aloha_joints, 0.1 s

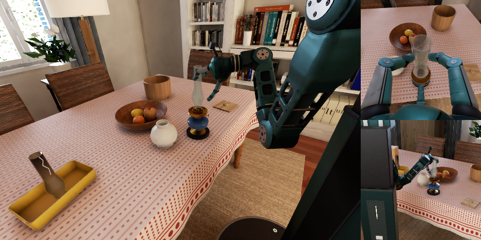R joints 81 10 128 78 -90 91, 339 -358 1054, 70 -47 -53, -70 -57 -42, 79, tips 0 -25 153, 24 14 154, -80 46 150. Torso joints 665. Base. Camera 300 371 1296, 16 -84 -52, -99 -15 -6
[1.408, 0.169, 2.238, 1.363, -1.565, 1.584, 0.54, 0.000, -0.025, 0.153, 0.024, 0.014, 0.154, -0.080, 0.046, 0.150, 0.665, 0.000, 0.000, 0.000]

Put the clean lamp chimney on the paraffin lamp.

[1.407, 0.163, 2.230, 1.363, -1.562, 1.571, 0.44, 0.000, -0.013, 0.148, 0.008, 0.005, 0.147, -0.079, 0.045, 0.150, 0.665, 0.000, 0.000, 0.001]
